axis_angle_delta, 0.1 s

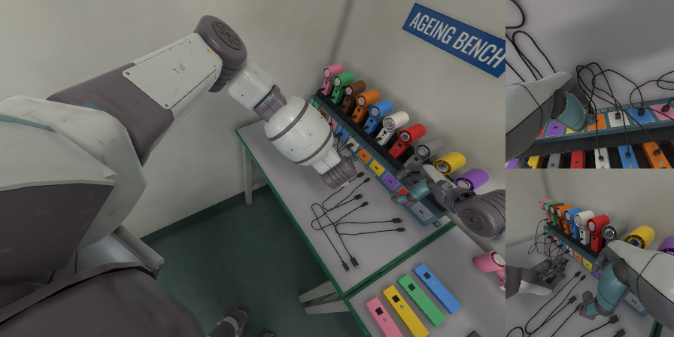R 645 -150 135, 0 50 -86, 100 1 0, 32, tips 24 22 136, 24 94 138, 9 55 93. L 734 -10 68, 97 -19 -15, 18 13 97, 0, tips 22 -48 153, 25 -71 155, 9 -55 78. Base. Camera 107 39 743, 48 31 -82, 54 -84 0

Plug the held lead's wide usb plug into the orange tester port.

right position: 0.0 0.0 0.0; gripper: 3.2; thumb: 0.0 0.0 0.0; index: 0.0 0.0 0.0; middle: 0.0 0.0 0.0
left position: 0.6 -0.2 -0.4; thumb: 0.1 -1.5 -0.5; index: 0.2 1.5 -0.6; middle: 0.0 0.0 0.0
